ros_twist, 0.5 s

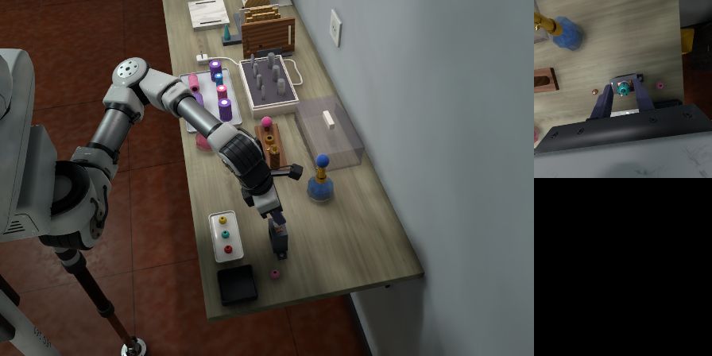R 663 16 127, 32 1 -95, 3 -100 0, 36. Camera 521 -637 1020, 12 64 -76, 98 -21 -3

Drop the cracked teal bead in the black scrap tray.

twist: {linear: {x: 0.000, y: 0.000, z: 0.000}, angular: {x: 0.00, y: 0.00, z: 0.00}}
gripper: {position: 0.015}
